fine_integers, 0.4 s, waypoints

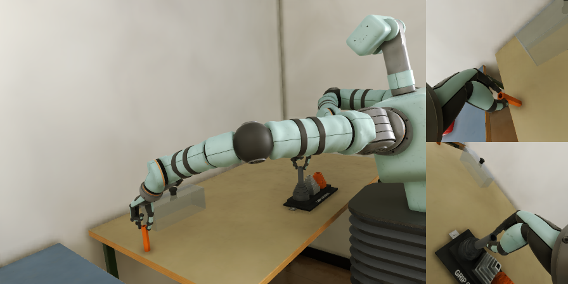R 400 11 143, 1 3 -100, 98 17 2, 8, tips 13 25 104, 13 52 105, 5 38 53. L 627 556 80, 0 0 -100, -97 -26 0, 10, tips 13 -23 105, 13 -55 106, 5 -37 62. Base. Camera -160 1089 507, 66 -73 -20, -75 -66 -8
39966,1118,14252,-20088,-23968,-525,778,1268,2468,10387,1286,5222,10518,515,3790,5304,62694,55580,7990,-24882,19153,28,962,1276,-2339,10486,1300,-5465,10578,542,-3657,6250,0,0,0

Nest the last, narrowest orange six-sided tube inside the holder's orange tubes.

40045,1162,10378,-20086,-23969,-533,0,1286,3202,10172,1396,4526,10295,512,3798,5306,62719,55580,7954,-24884,19152,29,0,1270,-3106,10307,1384,-4626,10409,542,-3659,6153,24,25,1
